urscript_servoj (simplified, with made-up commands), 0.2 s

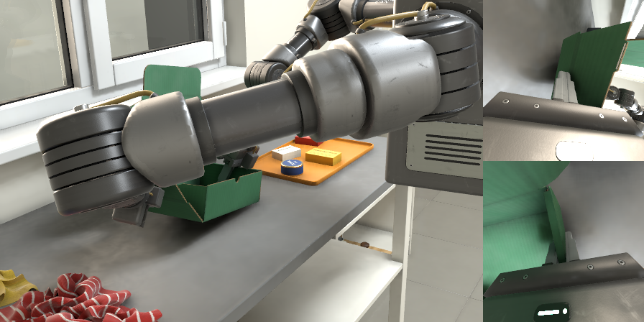R joints 91 30 -123 98 -35 -21 -24, 603 -182 23, 42 20 -88, -1 -97 -23, 9. L joints 79 45 -105 100 -13 5 -30, 587 126 113, 33 -78 -53, 0 -57 82, 0. Torso joints 783. Base. Camera -42 932 547, 44 -83 -34, -89 -45 -4
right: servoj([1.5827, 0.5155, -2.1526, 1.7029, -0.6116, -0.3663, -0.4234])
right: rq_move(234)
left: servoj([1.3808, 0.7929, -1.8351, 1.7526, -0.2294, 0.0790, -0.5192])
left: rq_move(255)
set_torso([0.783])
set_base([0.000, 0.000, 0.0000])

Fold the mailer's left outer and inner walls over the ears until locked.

right: servoj([1.5700, 0.4759, -2.1627, 1.6963, -0.6280, -0.4342, -0.4213])
right: rq_move(255)
left: servoj([1.3620, 0.7461, -1.8317, 1.7387, -0.2264, 0.0390, -0.5199])
left: rq_move(209)
set_torso([0.782])
set_base([0.000, 0.000, -0.0006])
